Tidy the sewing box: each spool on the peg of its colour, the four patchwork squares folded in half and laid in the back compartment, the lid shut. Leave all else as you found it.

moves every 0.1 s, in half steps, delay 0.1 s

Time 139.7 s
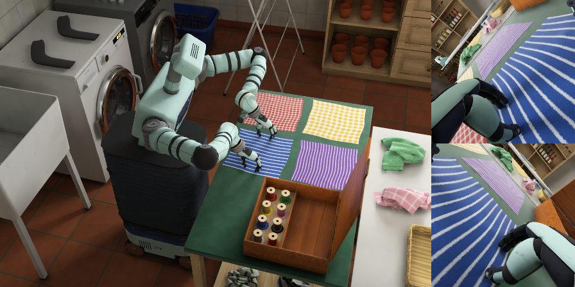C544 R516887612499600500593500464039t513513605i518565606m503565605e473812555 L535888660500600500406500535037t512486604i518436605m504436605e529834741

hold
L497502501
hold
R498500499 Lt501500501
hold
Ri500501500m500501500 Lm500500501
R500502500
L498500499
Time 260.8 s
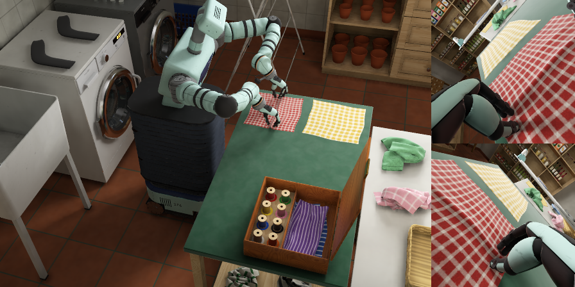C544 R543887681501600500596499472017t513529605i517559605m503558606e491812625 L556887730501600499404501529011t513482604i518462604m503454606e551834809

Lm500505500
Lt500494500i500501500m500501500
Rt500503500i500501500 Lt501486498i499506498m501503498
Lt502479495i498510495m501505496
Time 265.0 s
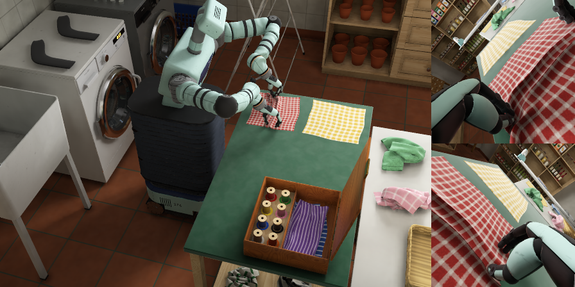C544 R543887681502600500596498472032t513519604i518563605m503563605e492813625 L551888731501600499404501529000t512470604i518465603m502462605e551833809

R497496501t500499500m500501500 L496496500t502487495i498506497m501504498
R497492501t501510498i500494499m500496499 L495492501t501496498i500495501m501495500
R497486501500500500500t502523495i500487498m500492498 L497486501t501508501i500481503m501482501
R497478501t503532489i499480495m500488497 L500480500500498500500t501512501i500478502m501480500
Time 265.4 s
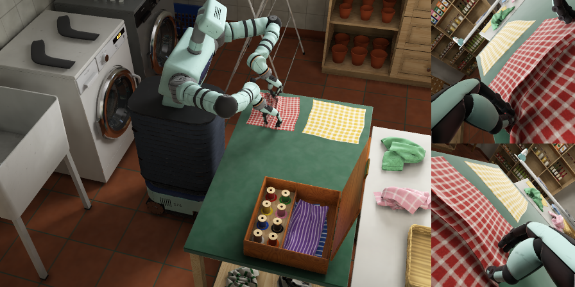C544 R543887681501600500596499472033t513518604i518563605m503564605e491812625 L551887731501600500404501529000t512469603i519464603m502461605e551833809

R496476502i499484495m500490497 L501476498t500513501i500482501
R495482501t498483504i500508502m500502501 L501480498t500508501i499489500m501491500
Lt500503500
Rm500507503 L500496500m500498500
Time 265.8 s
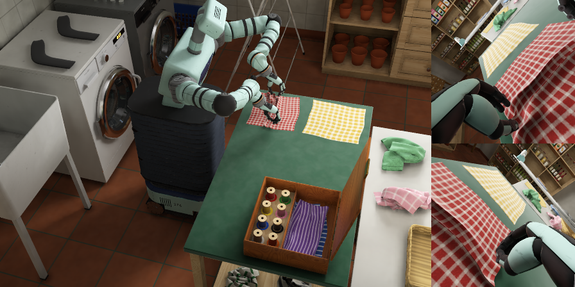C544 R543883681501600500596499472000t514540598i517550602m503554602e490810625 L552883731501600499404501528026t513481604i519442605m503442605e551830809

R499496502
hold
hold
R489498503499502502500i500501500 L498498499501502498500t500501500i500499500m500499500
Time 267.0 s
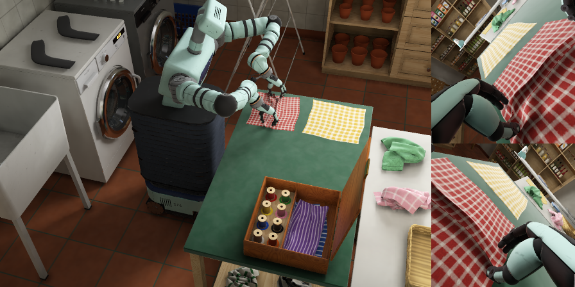C544 R539886682499600500596500470035t512516604i517563605m503563605e491811625 L552886730502600499405502530034t513484604i518437605m503437605e551832809

L497500501
R498498499
hold
hold
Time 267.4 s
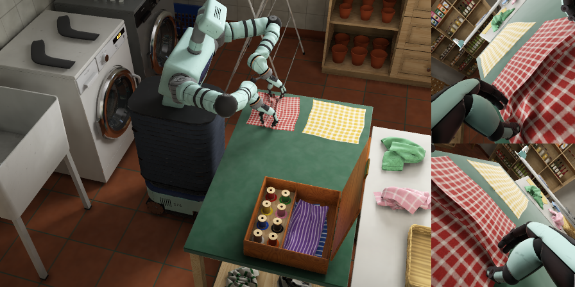C544 R539887682499600500596500470035t512516604i517563605m503563605e491812625 L552887731502600499405502530034t513484604i518437605m503437605e551833809

hold
R499498502
R499500502 L499498502
R497500501 L499500502
R497502501 L498500499
L498500499
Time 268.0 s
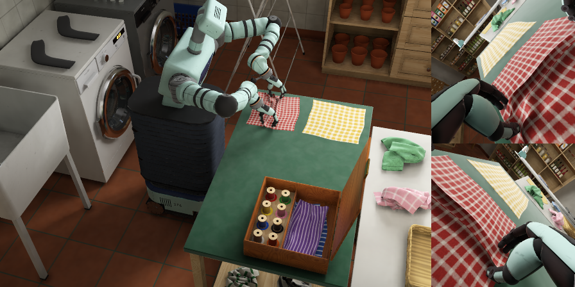C544 R539887682500600500596500470035t512516604i517563605m503563605e491812625 L552887731502600499405502530034t513484604i518437605m503437605e551833809

L497502501
L499502502
Lt500501501
hold
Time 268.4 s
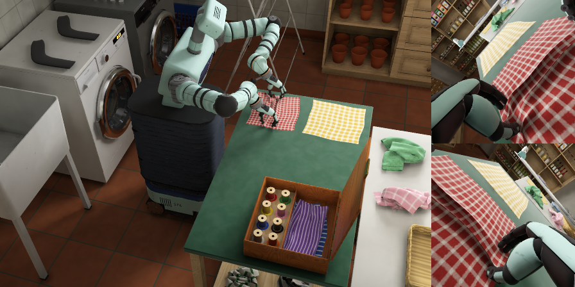C544 R539887682500600500596500470035t512516604i517563605m503563605e492812626 L552887731502600499405502530034t513484604i518437605m503437605e551833809

hold
Rt500506500i500495500m500495500 Lt500495500i500506500m500505500
Rt500511500i500490500m500489500 Li500510500m500510500
Rt501513498i500493499m500496499 L498500499t500495500i500505500m500505500
Rt503526491i500484495m501489497 L500500500t500495500i500506500m500505500
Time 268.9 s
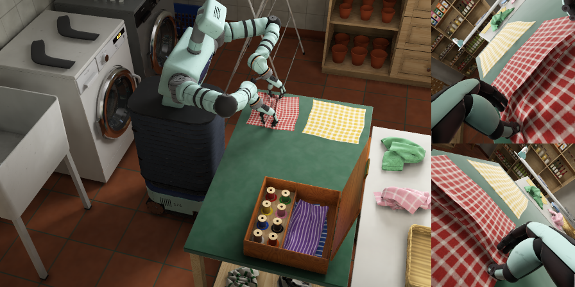C544 R540887682500600500596500471024t512522604i517557605m503561606e492812626 L552887731501600499405502530027t513483605i518443606m503443605e551833809

R497500501t505534482i499478490m501485494 Lt500494500m500503500
R497498501t504528486i499481492 Lt501491498i500506498m500503499
Rt503517491m500491497 L499498502t502475492i499515494m500508497
R499500502t503513493m500495499 Lt504463484i499522490m501512495
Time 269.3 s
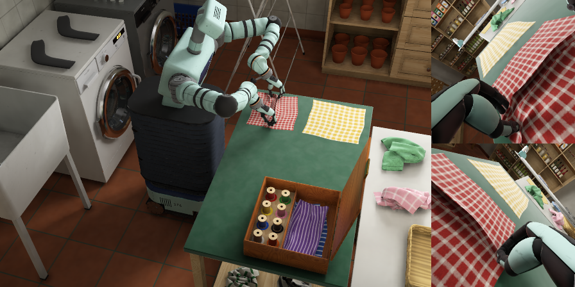C544 R539888682500600500596500470000t513543597i514548602m504548601e492812626 L552887730501600499405502530019t513479605i518449605m503447605e551833809

Rt503511495i503486495m500496500 Lt503471486i499518492
R497500501t502506498i503489497m500498501 L497498501t502481491i500512495m500506498
Rt501502500i503492498m500500501 L497500501t502485494i500511496m500503500
Rt500498502i501495499m500501502 Lt501490496i499508497m500502500
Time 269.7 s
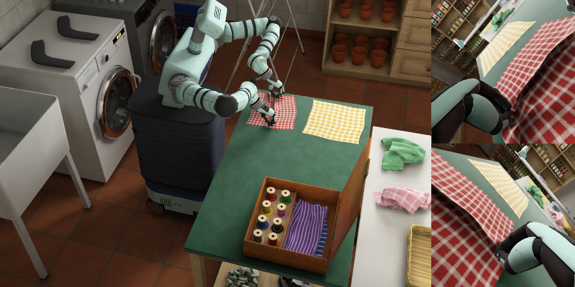C544 R539888682500600500595500470000t513542599i517547603m504546602e492812626 L552888731502600499405502530000t514466601i519456603m504454603e551833809

R499500502t500496503i500497500m500501502 L500500500t500494498i498505499m500502500
Rt500495502i500498500m500502501 L500502500t500497500i499504500m500501501
Rt500496502i500499500m500501501 Lt500499501i499502501
Rt500496502i501500500 Lt500500501m500500501
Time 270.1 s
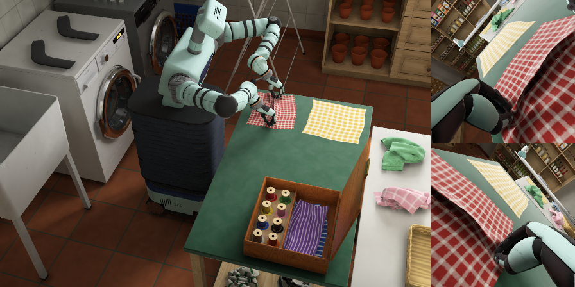C544 R539888682500600500595500470000t513537601i517547604m504547604e492812625 L552888730502600499405502530000t513467602i518456604m504454604e551834809

Rt500496502i501501501m500501501
Rt500496502 Lt500501500i500501500
L498500503i500500501
R498500503 Lt500502501
Li500499500
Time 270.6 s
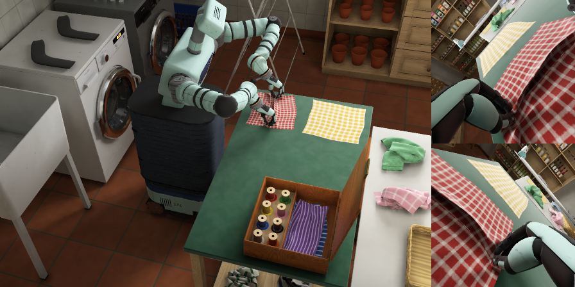C544 R539888681500600500595500470000t513534603i518546604m504547604e492812625 L552888730502600499405502530001t513469603i518456605m504454604e551834809

R499500502
Li500499500
Rt500497501 L499500502
hold
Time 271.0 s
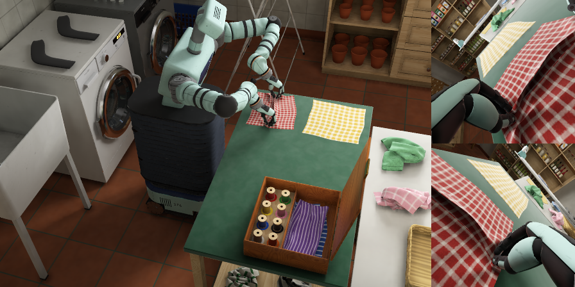C544 R539888681500600500596500470000t513534604i518546605m504548604e491812625 L552888730502600499405502530001t513469604i518456605m504454605e551834809

hold
R498498503t500501499i500499499m500499500 Lt500497499i500502499m500502500
Rt501508497i500495498m500497499 Lt501491497i500506497m500504499
Rt502514494i499491496m500495498 Lt502485494i499510495m500506498
Rt502514494i499491497 Lt502484494i499511496
R498498499 L497498501i499511496
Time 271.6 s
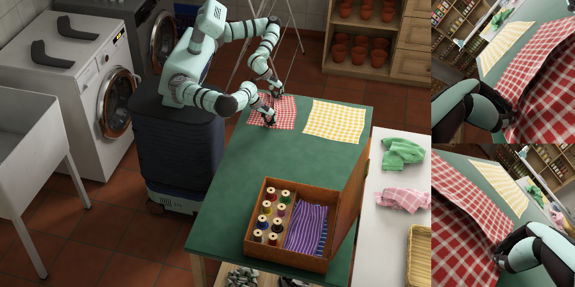C544 R539888682499600500596500470000t513538602i518545604m504545604e492812626 L552888730502600499405502530000t513468603i518457604m504456604e551834809

R498500499
Rm500498499 L497500501t501483494i498511495m500505498
hold
Lt501483493m500506497
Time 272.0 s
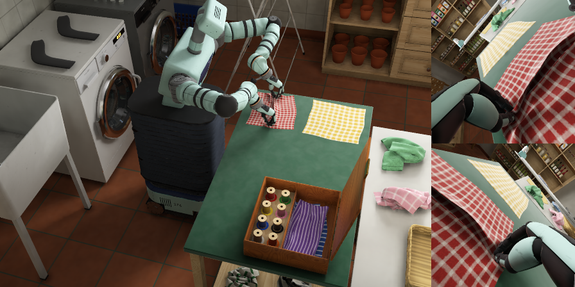C544 R539888682500600500596500471000t512539602i517544604m503544603e492812625 L552888731502600499405502530000t513468604i518457605m503457605e551834809

Ri499491496 Lt503483493i501513495m501506497
hold
hold
hold
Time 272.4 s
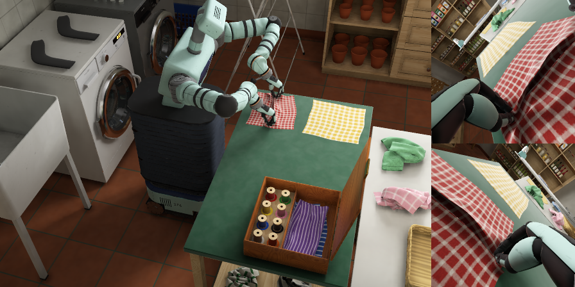C544 R539888682500600500596500471000t512539602i517544604m503544603e492812625 L552887731502600499405502530000t512468604i517457605m504456605e551834809

R498498499 Lt502482493
L498498499
R498500499
L497500501m500506497
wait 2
Li499513494
hold
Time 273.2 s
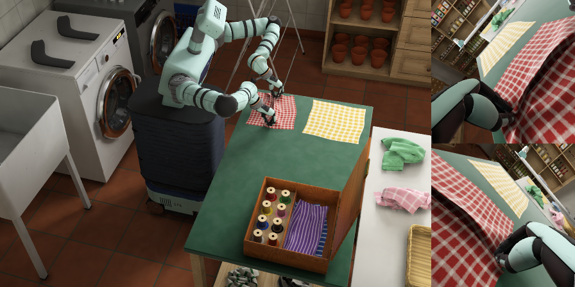C544 R539888682500600500596500471000t512539602i516544604m503544603e492812625 L552887731502600499405502530000t512468604i517457605m503457605e551833809

hold
Li495511495
hold
Lt501480492i495511495m501507497
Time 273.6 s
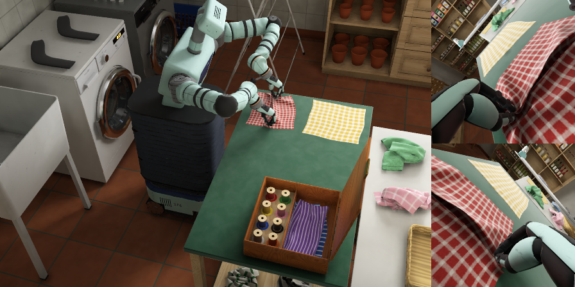C544 R539888682500600500596500471000t512539602i516544604m503544603e492812625 L552887731502600499405502530000t514468604i521459605m503457605e551833809

Li498513494
hold
hold
hold
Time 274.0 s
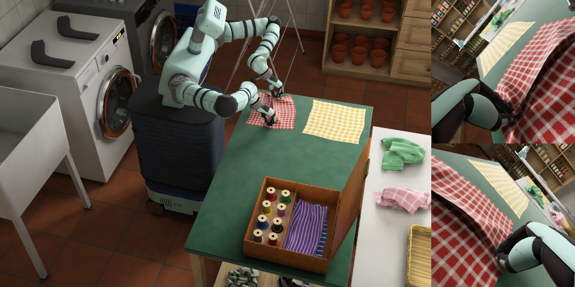C544 R539888682500600500596500471000t512539602i516544604m503544603e492812625 L552887730502600499405502530000t511468604i516459605m505457605e551833809

R497496501 L499496502
R497492501 L499494502
R500486500 L497490501
R499484502 L497484501m499508496
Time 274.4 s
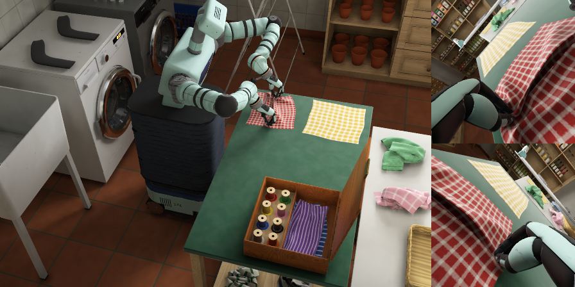C544 R539887682499600500596501470000t512539602i516544604m503544603e491812625 L552887731502600499405502530000t510468604i515459605m505456606e551833809

R497482501 L497480501
R497480501t501494503i501501501m500501502 L497480501
Rt501497503i501499501m500499502 L498486499
Ri501498501m500498501
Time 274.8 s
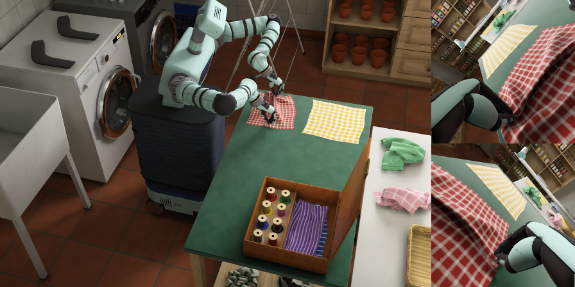C544 R539883682500600500596500470000t512537603i517545605m503545604e490810625 L552883731502600499405502530000t510468604i515459605m502457605e551831809

Rm500501500
Rt502508497i500494498m500497499
R497496501500498500500t502510496 Lt505482493i501512495m502506497
R496496502499494497500t501498499i500504500m500506501 L500496500t504493497i501502499m501498499
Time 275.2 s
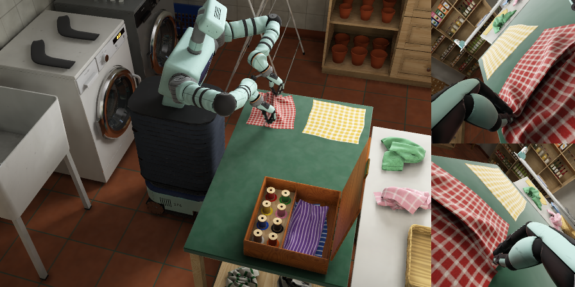C544 R539883682499600500596501471000t512537604i518544605m503543605e490810625 L552883730502600499405502530000t510468604i515459605m502457605e551830809

R496496502500490496500t501481501i501515501m499519501 L501494498t503509500i502485501m501487500
R498494503t501473502i500522501m500522501 L502496497t502518500i501476500m500483500
R497494505t500475501i500522500m501516500 L503496495t502521501i501476500m500485500
R496496507m501512499 L504496498t500514500i500486499m500488500
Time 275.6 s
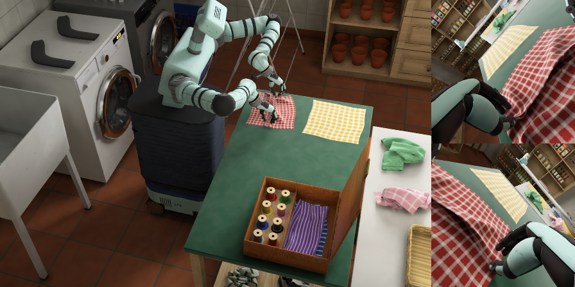C544 R539883682501600500597499475029t513519605i518560607m503561606e489810624 L553883730502600499405502530021t513478604i518444606m503444605e551830809

R496498507 L502498497t500505500i500495500m500493500
R497498505 Lt500501500
R497498505m500502500
L497496501
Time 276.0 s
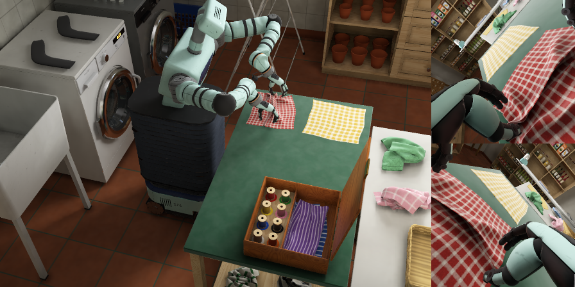C544 R539883684501600500597499475048t513509605i518570606m504570605e490810625 L554883729502600499405502530039t513487604i518434605m503435605e551830808

R498498503 L496496502
L495498501
L495500501
R497500501
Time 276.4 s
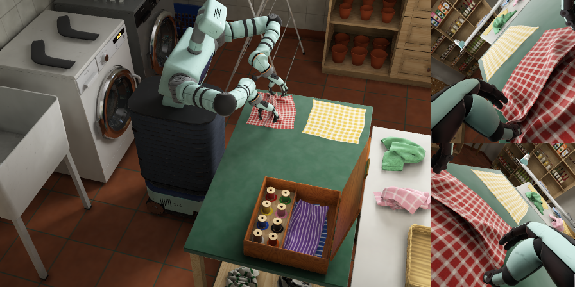C544 R539883684501600500597499475049t513508605i518570606m504570605e490810625 L553883729502600499405502530039t513487604i518434606m503435605e551830808

R497504501 L497502501
R497504501 L497506501
R499506502 L497506501
R499508502 L497506501
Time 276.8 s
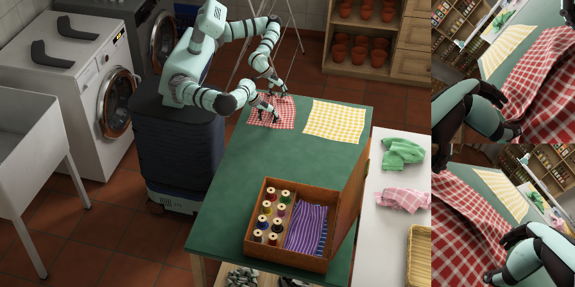C544 R539884684501600500597499475049t513508605i518570606m504570605e491810626 L553884729502600499405502530039t513487604i518435606m503435605e551831808

R497508501 L497508501
R498508499 L497506501
R498506499 L497504501
hold
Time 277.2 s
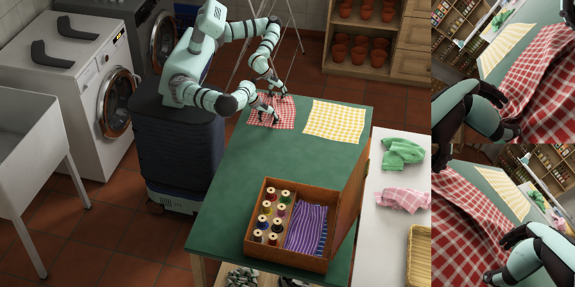C544 R539887684501600500597499475049t513508605i518570606m504570605e492812626 L553887729502600499405502530039t513487604i518435606m503435605e552833808

hold
hold
R497498501 L499500502
R497500501 L500502500
R499502502 L498502499
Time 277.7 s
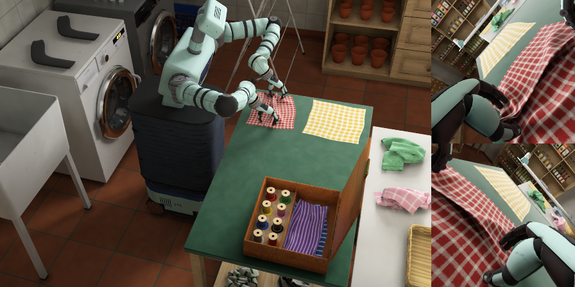C544 R538887684501600500597499475049t513508605i518570606m504570605e492812626 L553887729502600499405502530039t513487604i518435606m503435605e552833808

R499502502 L497502501
hold
hold
hold
hold
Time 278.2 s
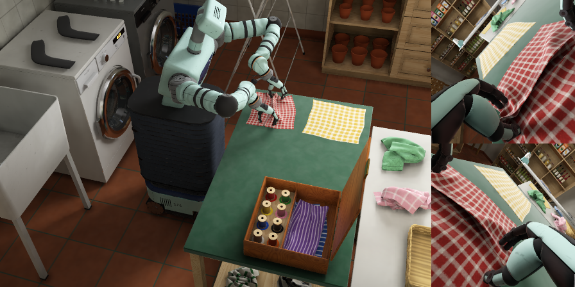C544 R538887684501600500597499475049t512509605i518570606m504570605e492812626 L553887729502600499405502530039t513486604i518435606m503435605e551834808

Rt502500499
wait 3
Rt501499501i500501500m500501501 Lt500501501i500499500m500499500
R497500501t501493501i499508500m500508501 Lt500508500i500494500m500493500
R495500501t501486500i499515499m500515500 L500500500t501515500i500488500m500488500
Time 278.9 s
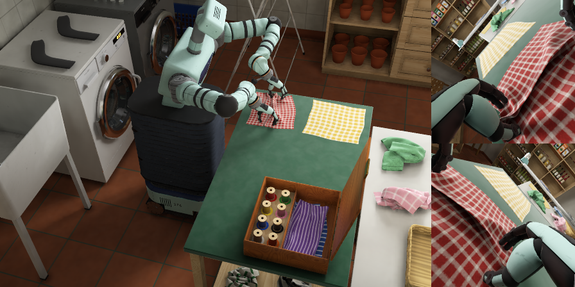C544 R539887684501600500597499475049t513508604i518570606m504570605e492812626 L553887729502600499405502530039t512486604i518434606m503435605e552834808

R495502501t502481499i500514499m500520499 L503502499t501523499i500484500m500484500
R495502501t501481497i500508499m500518498 L501500498t501530495i500483499m500482500
R492502502t501484496i500502500m500512498 L497500501t501531492i500488499m500486500
R489500503t501488496m500499500 L499500502t501521491i500493498
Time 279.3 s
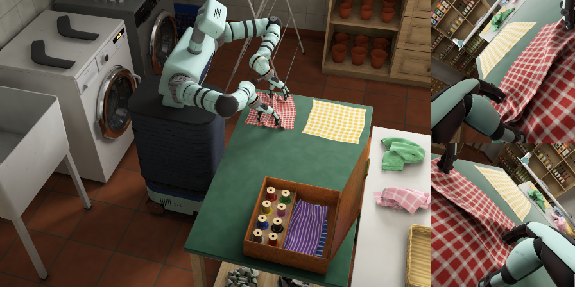C544 R538888684501600500597499475078t513496605i518584605m503588605e492812626 L554887729501600499405501530072t513503605i518418606m503419606e552834808

R492498502t500493498m500494501 L503498499t500504498m500493499
R495498501t499504502 L503498499t500493503m500495499
R495500501t499508503m500495501 L503500499t501490505m500498499
R493502503t499509503m500494501 Lt501492504i500497499m500501500
